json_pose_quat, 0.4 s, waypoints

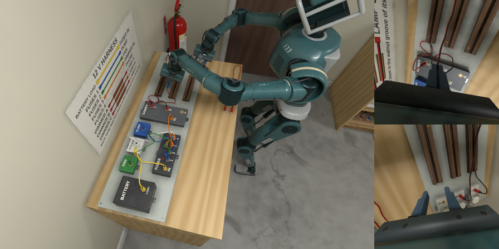R 519 -41 134, 28 1 -96, 96 0 28, 40. L 638 178 171, 29 -1 -96, -96 0 -29, 3. Base. Camera 382 910 1019, 11 -52 -85, -98 -22 1
{"right": {"position": [0.519, -0.041, 0.134], "rotation": [0.099, 0.701, 0.699, 0.103], "gripper": 0.040}, "left": {"position": [0.638, 0.178, 0.171], "rotation": [0.102, -0.700, 0.699, -0.106], "gripper": 0.003}, "base": [0.000, 0.000, 0.000]}

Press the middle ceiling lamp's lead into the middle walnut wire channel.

{"right": {"position": [0.538, -0.043, 0.133], "rotation": [0.100, 0.700, 0.699, 0.107]}, "left": {"position": [0.639, 0.178, 0.171], "rotation": [0.103, -0.700, 0.699, -0.106], "gripper": 0.000}}
